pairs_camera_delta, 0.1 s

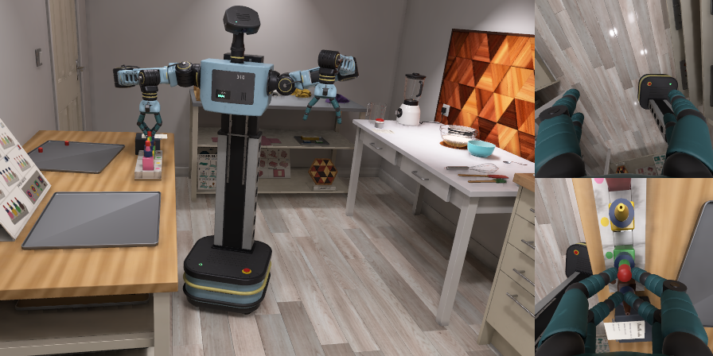R -489 -196 1922, -7 94 34, -99 -2 -15, 13, tips 19 -13 131, 19 16 131, -19 7 129, -19 -8 129. L 213 -233 1779, -7 94 34, -99 -12 12, 112, tips 19 66 131, 19 -66 131, -19 -66 131, -19 66 131. Base. Camera 1482, 7 -94 -33

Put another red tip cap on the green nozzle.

R: position x=+0 y=+0 z=+0 grip=-13 thumb thumb_x=+0 thumb_y=+2 thumb_z=+0 index index_x=+0 index_y=-2 index_z=-1 middle middle_x=+0 middle_y=+0 middle_z=+0 ring ring_x=+0 ring_y=+0 ring_z=+0 | L: position x=+0 y=+0 z=+0 | base forward=+0 left=+0 turn_left=+0.0
